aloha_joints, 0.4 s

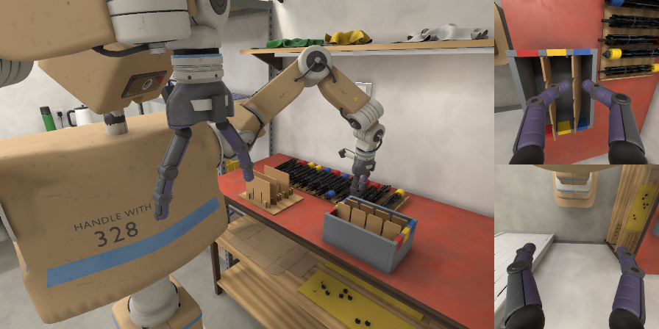R joints 154 -18 -138 56 69 96 -156, 283 33 1269, 0 0 -100, 0 100 0, 126, tips 0 -74 146, 0 74 147. L joints -17 133 -37 96 -39 24 16, 202 689 984, -13 22 -97, -2 97 22, 18, tips 0 17 146, 0 -17 146. Torso joints 518. Base. Camera 577 -154 1447, -69 61 -39, 67 74 -4
[-0.297, 2.313, -0.639, 1.679, -0.688, 0.422, 0.275, 0.14, 0.000, 0.017, 0.146, 0.000, -0.017, 0.146, 2.687, -0.321, -2.417, 0.980, 1.213, 1.668, -2.725, 1.00, 0.000, -0.074, 0.146, 0.000, 0.074, 0.147, 0.518, 0.000, 0.000, 0.000]

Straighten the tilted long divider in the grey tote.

[-0.374, 2.328, -0.516, 1.681, -0.703, 0.399, 0.330, 0.14, 0.000, 0.017, 0.146, 0.000, -0.017, 0.146, 2.689, -0.321, -2.414, 0.981, 1.211, 1.667, -2.724, 1.00, 0.000, -0.074, 0.146, 0.000, 0.074, 0.147, 0.518, 0.000, 0.000, -0.001]
